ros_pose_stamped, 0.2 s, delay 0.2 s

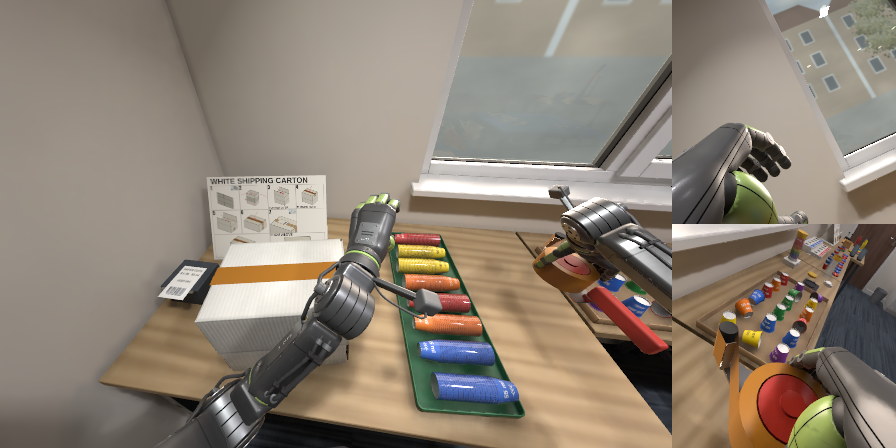R 436 -602 196, 25 -5 -97, -10 -99 2, 96, tips 16 -8 123, 22 111 122, 5 108 125, -12 104 122, -28 101 104. L 461 -154 335, 69 -49 -53, -55 12 -83, 45, tips 15 -17 124, 21 -77 125, 4 -77 125, -13 -78 122, -27 -80 109. Base. Head -5 38. Camera 107 -11 618, 79 -6 -61, -8 -100 0
right_pose: {position: {x: 0.4363, y: -0.6023, z: 0.1961}, orientation: {x: 0.991, y: -0.051, z: 0.126, w: 0.019}}
right_gripper: {position: 0.0960}
right_thumb: {thumb_x: 0.0160, thumb_y: -0.0084, thumb_z: 0.1234}
right_index: {index_x: 0.0216, index_y: 0.1111, index_z: 0.1217}
right_middle: {middle_x: 0.0047, middle_y: 0.1079, middle_z: 0.1247}
right_ring: {ring_x: -0.0117, ring_y: 0.1042, ring_z: 0.1224}
right_little: {little_x: -0.0283, little_y: 0.1006, little_z: 0.1044}
left_pose: {position: {x: 0.4606, y: -0.1539, z: 0.3353}, orientation: {x: -0.487, y: 0.727, z: -0.451, w: 0.175}}
left_gripper: {position: 0.0453}
left_thumb: {thumb_x: 0.0149, thumb_y: -0.0169, thumb_z: 0.1240}
left_index: {index_x: 0.0211, index_y: -0.0772, index_z: 0.1252}
left_middle: {middle_x: 0.0038, middle_y: -0.0772, middle_z: 0.1250}
left_ring: {ring_x: -0.0128, ring_y: -0.0783, ring_z: 0.1216}
left_little: {little_x: -0.0272, little_y: -0.0802, little_z: 0.1094}
base: {forward: 0.0000, left: 0.0000, turn_left: 0.000}
head: {pan: -0.082, tilt: 0.659}

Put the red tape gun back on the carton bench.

right_pose: {position: {x: 0.4389, y: -0.6055, z: 0.1936}, orientation: {x: 0.991, y: -0.051, z: 0.124, w: 0.018}}
right_gripper: {position: 0.0877}
right_thumb: {thumb_x: 0.0131, thumb_y: 0.0126, thumb_z: 0.1244}
right_index: {index_x: 0.0201, index_y: 0.0744, index_z: 0.1276}
right_middle: {middle_x: 0.0043, middle_y: 0.0930, middle_z: 0.1257}
right_ring: {ring_x: -0.0103, ring_y: 0.0954, ring_z: 0.1245}
right_little: {little_x: -0.0283, little_y: 0.1007, little_z: 0.1046}
left_pose: {position: {x: 0.4639, y: -0.1579, z: 0.3337}, orientation: {x: -0.488, y: 0.728, z: -0.450, w: 0.175}}
left_gripper: {position: 0.0456}
left_thumb: {thumb_x: 0.0153, thumb_y: -0.0171, thumb_z: 0.1240}
left_index: {index_x: 0.0211, index_y: -0.0767, index_z: 0.1253}
left_middle: {middle_x: 0.0037, middle_y: -0.0777, middle_z: 0.1248}
left_ring: {ring_x: -0.0128, ring_y: -0.0781, ring_z: 0.1215}
left_little: {little_x: -0.0273, little_y: -0.0801, little_z: 0.1095}
base: {forward: 0.0001, left: 0.0001, turn_left: 0.000}
head: {pan: -0.083, tilt: 0.659}
